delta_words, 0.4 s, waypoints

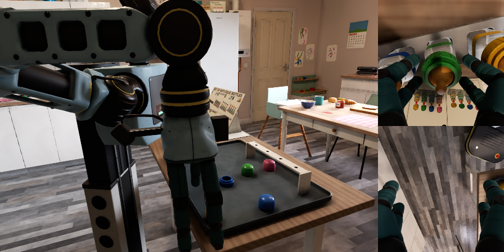R -7 199 275, 0 100 0, -16 1 99, 112, tips 19 -66 131, 19 66 131, -19 66 131, -19 -66 131. L -21 375 1524, 0 100 0, -28 0 96, 56, tips 18 37 130, 19 -36 131, -19 -36 131, -19 36 131. Base. Camera 492, -1 29 96, 100 5 0

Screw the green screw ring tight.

R right 0 tipaway 0t500500500i500500500m500500500r500500500 L right 0 ccw 31 close 23t500487500i500512500m500512500r500488500 B500500500
